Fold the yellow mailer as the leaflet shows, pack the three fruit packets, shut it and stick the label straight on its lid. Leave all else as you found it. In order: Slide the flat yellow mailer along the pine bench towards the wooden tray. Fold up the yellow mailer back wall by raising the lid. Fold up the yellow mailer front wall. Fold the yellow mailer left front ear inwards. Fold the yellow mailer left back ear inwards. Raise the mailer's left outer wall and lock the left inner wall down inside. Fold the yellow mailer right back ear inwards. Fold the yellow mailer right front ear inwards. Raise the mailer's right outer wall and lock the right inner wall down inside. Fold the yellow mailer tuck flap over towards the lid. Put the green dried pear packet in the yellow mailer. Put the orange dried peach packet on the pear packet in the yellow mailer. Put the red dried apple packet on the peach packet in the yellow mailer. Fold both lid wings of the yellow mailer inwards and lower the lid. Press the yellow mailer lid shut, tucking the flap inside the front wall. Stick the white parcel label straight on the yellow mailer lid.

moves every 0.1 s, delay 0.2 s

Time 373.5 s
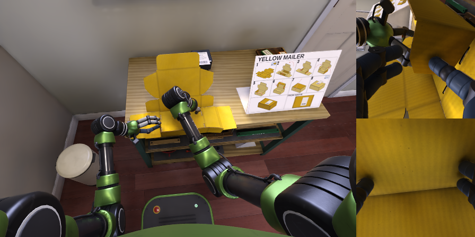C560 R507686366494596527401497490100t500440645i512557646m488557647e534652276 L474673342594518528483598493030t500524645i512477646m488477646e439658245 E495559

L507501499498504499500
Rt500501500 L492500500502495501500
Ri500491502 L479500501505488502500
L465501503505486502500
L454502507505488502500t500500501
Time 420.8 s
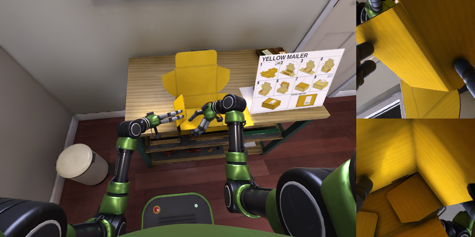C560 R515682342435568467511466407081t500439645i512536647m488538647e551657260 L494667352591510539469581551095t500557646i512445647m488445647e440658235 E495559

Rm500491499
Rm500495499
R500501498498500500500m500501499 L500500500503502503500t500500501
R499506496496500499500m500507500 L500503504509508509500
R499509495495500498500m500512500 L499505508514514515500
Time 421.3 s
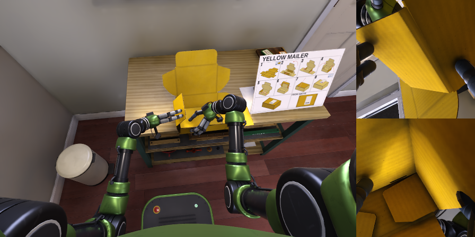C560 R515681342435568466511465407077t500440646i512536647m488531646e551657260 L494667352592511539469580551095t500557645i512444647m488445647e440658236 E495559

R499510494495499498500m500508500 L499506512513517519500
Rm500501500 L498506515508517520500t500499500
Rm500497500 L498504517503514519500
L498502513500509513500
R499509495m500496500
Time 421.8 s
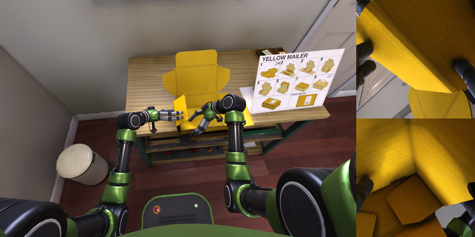C560 R515682343435568466511465407081t500440645i512536647m488539646e551657261 L493669356594527522465565567095t500557646i512443646m488445647e441657247 E495559

Rm500494501
Rm500493501 L500500500i500503501
Rm500492501
R500500500500500500500 L500500500500500500500i500504501
Rm500496499
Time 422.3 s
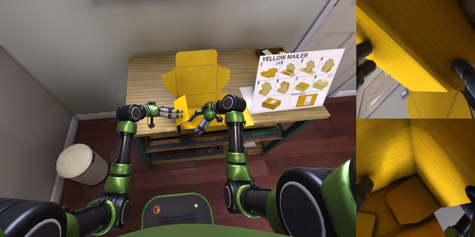C560 R515682342435569467511465407078t500440645i512536647m488534647e551657261 L493669358593533519464563568095t500556646i512443647m488445647e441657251 E495559

hold
Rm500507498 Li500504500
Rm500511497 Li500504500
R500502497497500499500m500511498 L500500500500501502500
R499506495494500499500m500502500 L500501503500502505500
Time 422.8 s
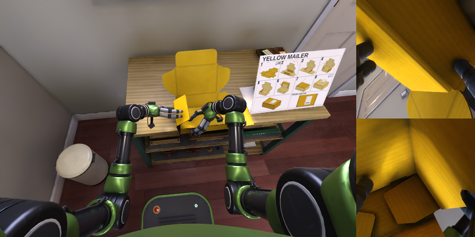C560 R515682342435569467511466407080t500439646i512536647m488537646e551657260 L493669357593533518464564568094t500556646i512445647m488445647e441657251 E495559

R499509495492499499500m500496501 L499501509498503508500
R500500500500500500500 L500500499500500500500
Rm500495501
Rm500493501
Rm500491502
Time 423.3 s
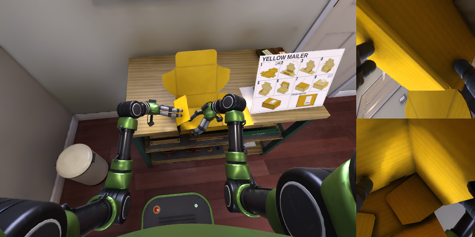C560 R515682342435569467511466407080t500440646i512536647m488539646e551657260 L493670358592536517463563568094t500556646i512446647m488445647e441657252 E495559

Rm500490501 Li500501500
hold
R500502498498500500500m500496499 L499499505499501503500i500499500
R499506496496500499500m500502498 L498500516495503509500
R499509495494500499500m500507497 L496501526492504513500i500499500
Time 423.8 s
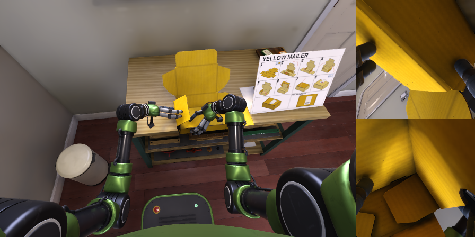C560 R515682342435569467511465407077t500440646i512536647m488531648e551657260 L493670358592535517463563568093t500556646i512447647m488445647e441657252 E495559

Rm500511496 L495501531490504513500i500499500
Rm500506499 L495502531491503510500
Rm500501501 L495501530494503505500
Rm500497502 L497501525
R499509494 L498500516498501500500i500502500
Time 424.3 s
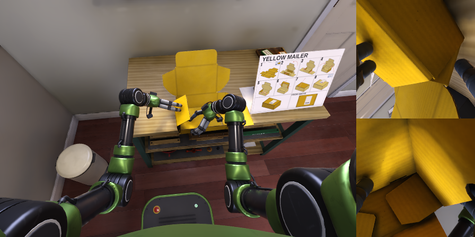C560 R515682343435568467511465407081t500440645i512536647m488539645e551657261 L491671369587549508458565563095t500556646i512443646m488445647e443652270 E495559

hold
Rm500497501 L500500502500500500500
Rm500496501
Rm500495501 Li500502501
R500500500500500500500
Li500503501
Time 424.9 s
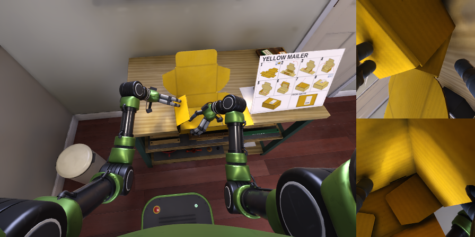C560 R515682342435568467511465407080t500439645i512536647m488536647e551657260 L490671373587549506459566563095t500556646i512444646m488445647e443650275 E495559

Rm500498499
Rm500500497 L500499499
Rm500501497 Li500503500
Rm500503497
R500501498498500500500 L500500501500501499500
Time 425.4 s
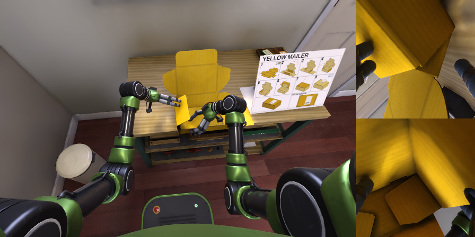C560 R515682342435569468511466406079t500440646i512536647m488535646e550657259 L490671373587549506459566563095t500556646i512444647m488445647e443650274 E495559

R499505496495499499500m500501502 L501501505501503496500
R499508494493499498500 L502502509502505491500
R499509494m500499502 L504502509503506487500
R500500500500500500500 L499499499500499501500
Rm500498500 L498498496
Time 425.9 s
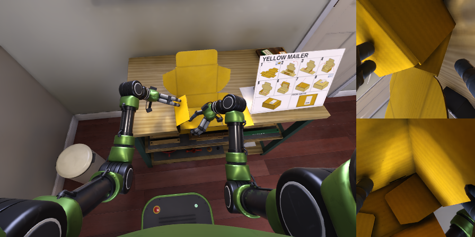C560 R515682342435568466511464407080t500440645i512536647m488538646e550657261 L491671375590544503465568565094t500556646i512445647m488445647e442649277 E495559

Rm500497500 Li500501500
Rm500496500
Rm500495500
hold
R499503498498500500500 L502501501502503494500
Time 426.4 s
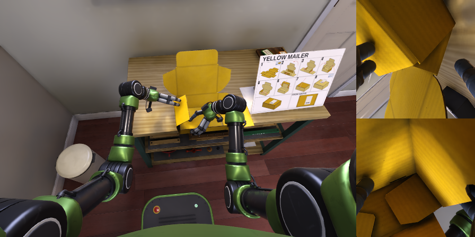C560 R515681342435568467511465407079t500440646i512536647m488536647e550657260 L490671374589546504462567564094t500556646i512446647m488445647e442649275 E495559

R499508495496499499500m500498500 L506503505504508485500i500499500
R499509494495499499500m500500501 L509504506506511479500
R499510494m500501500 L509503505507511477500
Rm500503500 L508502500507509481500
Rm500502499 L507500494507506486500
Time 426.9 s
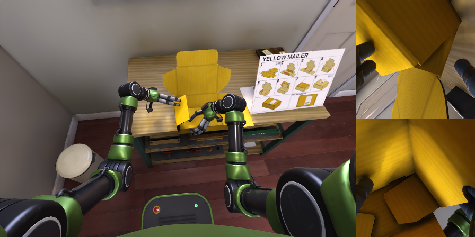C560 R515682342435568466511464407079t500440645i512536647m488535647e551657261 L493671375595532498478569569095t500556646i512445646m488445647e441648279 E495559

L507498488506503492500
R499509495m500499500 L506498486505502496500
Rm500499500
hold
Rm500498500
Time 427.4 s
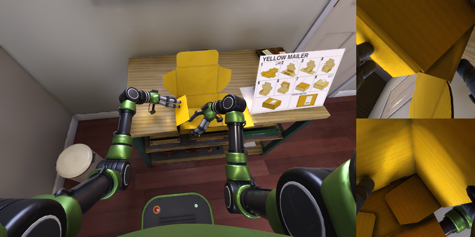C560 R515682342435568467511465407078t500441645i512536647m488537647e551657261 L495671372598517493494565576095t500557645i512444646m488445647e441649276 E495559

Rm500497500
R500500500500500500500m500496500 L500500500
Li500500501
Rm500496500
hold
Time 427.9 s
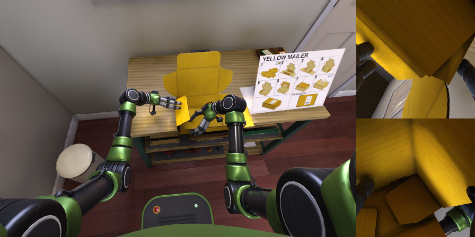C560 R515682342435569468511467406077t500442646i512536647m488536647e551657259 L496671372598517492495565576095t500557645i512444647m488445647e441649276 E495559

Rm500498499
L500499498i500502500
R499504497496500499500 L501499496
R499508495494500498500 L502498493501499500500
R499509495493499498500m500502500 L504497488502499501500
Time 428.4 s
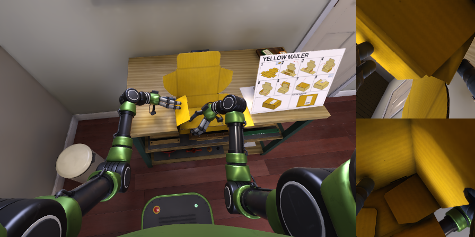C560 R515682342435568467511465407077t500441646i512536647m488534646e551657260 L496671371598517492495565576095t500557645i512445647m488445647e441649275 E495559

Rm500503501 L505497485503499502500
Rm500504501 L506497484504498503500
Rm500503501 L506497484504498503500i500500499
R499509495495500499500m500499500 L505497486503498503500
L504497489502499502500t500498500
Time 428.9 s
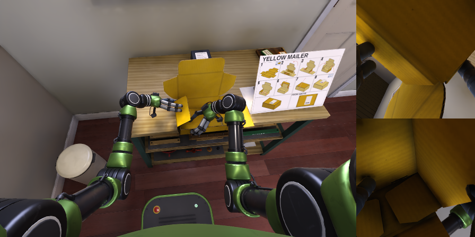C560 R515682342436568465511464407077t500443646i512536647m488539647e551657261 L497670367598520495491561578096t500558645i512445647m488445647e441652269 E495559

Lt500497501
Rm500496499
Rm500494499
R500500500500500500500m500493498 L500500500500500500500t500495501
Rm500492498 Li500499501
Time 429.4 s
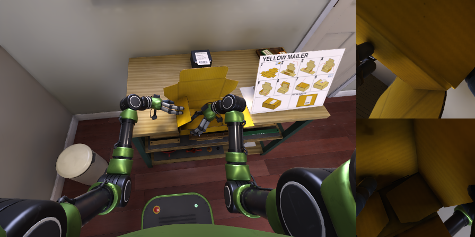C560 R515682342435568466511464407075t500444646i512536647m488537647e551657261 L498669364598522497489560579097t500559645i512445646m488445647e441653266 E495559

Lt500495501
Rm500496500 Lt500495500
Li500501500
Lt500495500i500501500
R499503499498500500500
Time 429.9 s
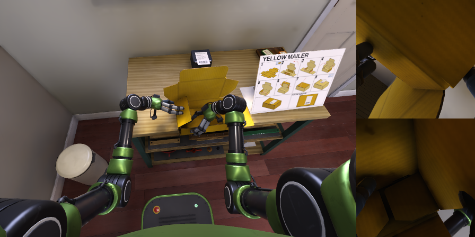C560 R515682342435568466511465407074t500443646i512536647m488533646e551657260 L498669364597522497489560579096t500557645i512444647m488445647e441653265 E495559

R499508497496500499500 L501499498
R499509496495500499500 Li500502500
R499510496m500507501
Rm500510502
Rm500512502 Lt500496501
Rm500501500
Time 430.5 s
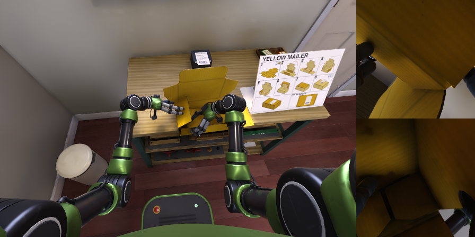C560 R515682342435568466511464407074t500445646i512536647m488536647e551657261 L498669364597522497489560580095t500557645i512444647m488445647e442653266 E495559

Rm500496499
Rm500494499
hold
R500500500500500500500i500499500m500494499 L500500500500500500500
Rm500492499
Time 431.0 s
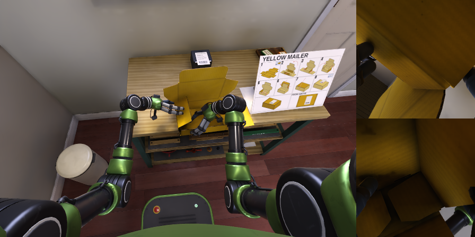C560 R515682342435568466511465407075t500445646i512536647m488539647e551657261 L498669364597522497489560580095t500556646i512444646m488445647e442653266 E495559

Rm500490498
Rm500490499
Rm500493499
Rm500497500 Lt500497500
R500502499498500499500
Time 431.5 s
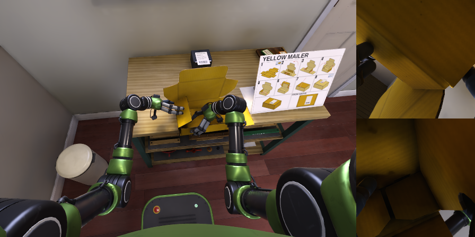C560 R515682342435568467511465407073t500444646i512536647m488531646e551657260 L498669364597522497489559580094t500556646i512444646m488445647e441653265 E495559

R499506497495500499500 L501500499t500498500i500502501
R499509496494499498500 L501500499499500499500
Rm500507501
Rm500511501
Rm500513501 Lt500497501i500501500
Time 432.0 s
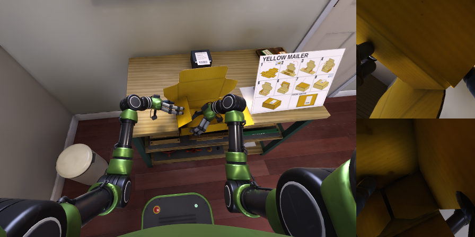C560 R515682342435568465511464408073t500444646i512536647m488533646e551657261 L498669364598522497489560579095t500557645i512445647m488445647e441653266 E495559

R499510495495500499500i500501500m500504500
Rm500497500
Rm500494499
Rm500495500
R499509496m500495499
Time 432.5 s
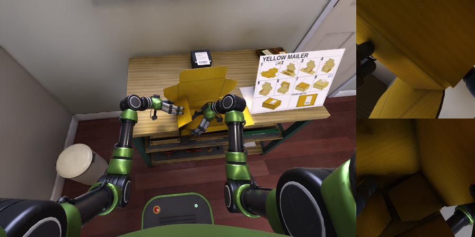C560 R515682342435568466511464407077t500444646i512536647m488540647e551657261 L498669364598522497489560579095t500556646i512445647m488445647e441653266 E495559

Rm500492499
R500500500500500500500m500490499 L500500500500500500500
Rm500489499 Lt500498500i500501499
Rm500491499
Rm500495499
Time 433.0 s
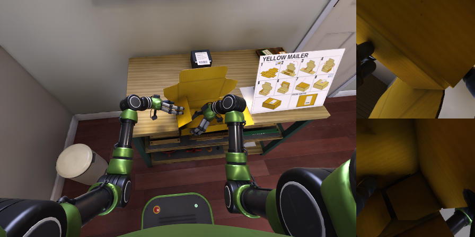C560 R515682342435569467511466407074t500444646i512536647m488533646e551657260 L498669364598522497489560579094t500556646i512444647m488445647e441653265 E495559

Rm500501500 Li500501500
hold
R499503498498500499500
R499508496495499499500m500508501 Li500501501
R499509496494499499500m500511501 L501500499
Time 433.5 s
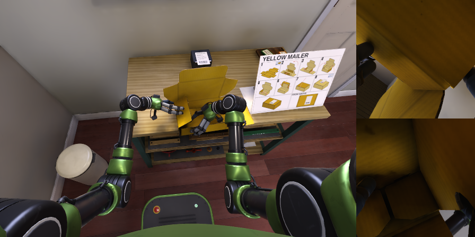C560 R515682342435568466511465407075t500443646i512536647m488532646e551657260 L498669364598522497489560579095t500556646i512445646m488445647e441653265 E495559

R499510496m500512501
Rm500501500
R499510495m500495499
Ri500499500m500493499
Rm500492499
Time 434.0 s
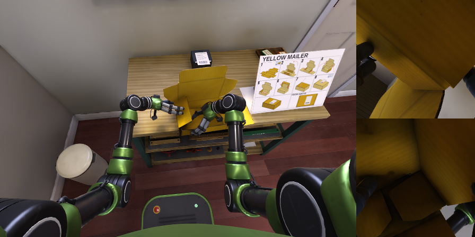C560 R515682343435568466511464407078t500444646i512537647m488541647e551657261 L498669364598522497489560579095t500556646i512444647m488445647e441653266 E495559

R500500500500500500500m500489499 L500500500
Rm500488499 Lt500499500
Rm500488499
Rm500492499
hold
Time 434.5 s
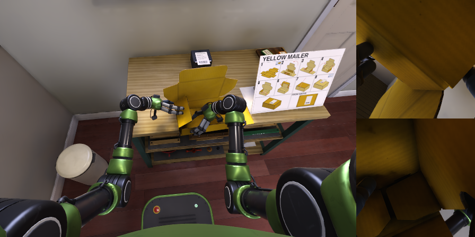C560 R515682342435568467511466407074t500443646i512536647m488531646e551657260 L498669364598522497489560579095t500556645i512444647m488445647e441653265 E495559

hold
R499505497497500499500
R498509495495500499500 L501500498
Rm500508501 L501500498500501500500
R499510495495499499500m500514501
Rm500519500
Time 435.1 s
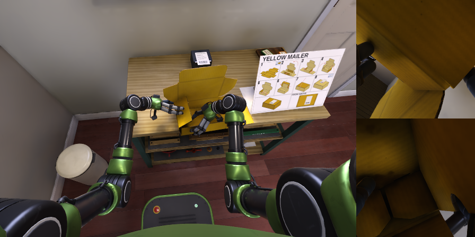C560 R515682342435568466511464407073t500442646i512536647m488529646e551657261 L498669364598522497489560579095t500557645i512445647m488445647e441653265 E495559

Rm500508500 Lt500498501i500501500
Rm500497500
Rm500492500
R499509496494500498500t500498500m500497500 L501500500500499500500
R498509497493499497500t500501500m500504500 L501499500499498500500
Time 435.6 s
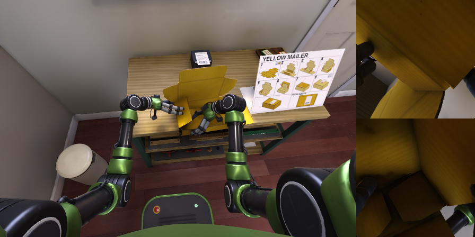C560 R515682342435568466512465407078t500443646i512536647m488542647e551657261 L498669364598522496490560579095t500557646i512445647m488445647e441653266 E495559

R498508499491499496500t500499500i500501500m500505500 L502499500498497501500t500498500
R498508501488498494500t500499500 L503498501496495501500i500501500
R498507501487498493500 L505498501496492503500
R498508501488498493500 L506498502495490504500
R499508499489498495500t500495500 L507499501496488508500
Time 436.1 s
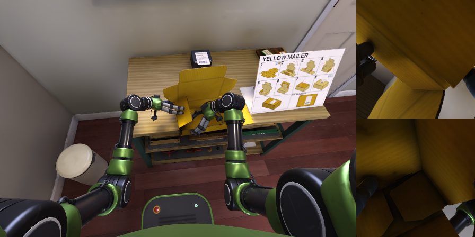C560 R515682344438569463511461409077t500447645i512537647m488545647e550656265 L498669364597523500486562577095t500556646i512445647m488445647e442654265 E495559

Rt500493500i500499500 L508501501496486512500
Rt500491500 L508503500499485516500
R500510496t500490500 L508506500502486518500
Rt500489500 L506507499506489518500
Rt500488500 L504508499508493515500
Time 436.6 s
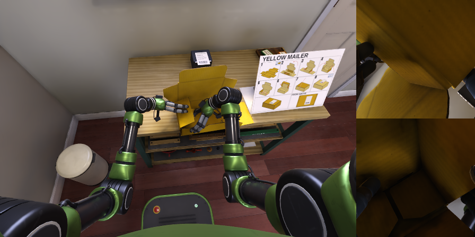C560 R515681345441569458511455411076t500449646i512537647m488546647e550655269 L501669365592536515464561570094t500556646i512444647m488445647e444655260 E495559

Rt500487500i500498500 L501508499508495513500t500500499
Rt500485499 L498508500507495510500
Rt500484498 L496506503504492509500
Rt500483497m500499499 L492503507501487509500
Rt500482497 L490501509497482509500t500500501
